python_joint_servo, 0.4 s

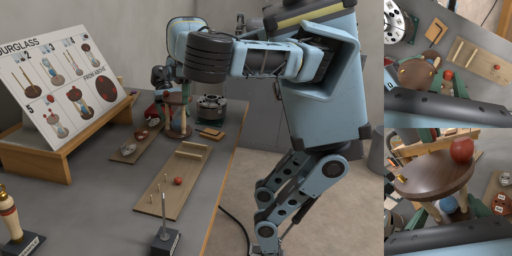R joints 89 8 -85 60 -46 70 -89, 457 105 71, -51 72 -48, 82 57 -1, 88. L joints 122 47 -97 123 -82 87 80, 398 186 180, 0 0 -100, -9 100 0, 23. Torso joints 460. Base. Camera 198 1089 559, 17 -87 -47, -98 -20 1
right.servo_j([1.546, 0.137, -1.492, 1.046, -0.808, 1.226, -1.560])
right.gripper.move(0.088)
left.servo_j([2.138, 0.823, -1.694, 2.140, -1.424, 1.520, 1.393])
left.gripper.move(0.023)
torso.move(0.460)
base.move(0.000, 0.000, 0.000)

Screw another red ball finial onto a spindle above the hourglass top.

right.servo_j([1.549, 0.140, -1.491, 1.053, -0.809, 1.223, -1.559])
right.gripper.move(0.081)
left.servo_j([2.197, 0.590, -1.690, 1.989, -1.350, 1.506, 2.196])
left.gripper.move(0.015)
